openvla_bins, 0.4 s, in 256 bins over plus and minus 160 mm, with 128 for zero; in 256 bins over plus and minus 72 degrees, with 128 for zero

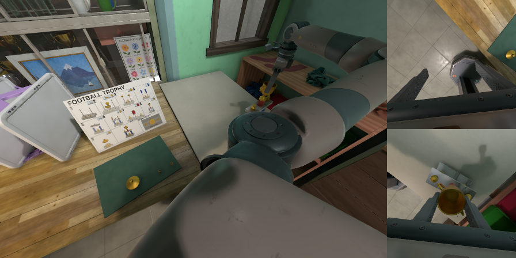R 429 -236 736, 0 65 76, 53 -64 55, 63. L -503 336 131, 0 65 76, 23 -74 63, 128. Base. Head -55 50. Camera 713, 0 -65 -76

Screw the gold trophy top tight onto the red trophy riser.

127 128 128 128 180 189 107 128 128 128 128 128 128 255 128 128 128 128 128
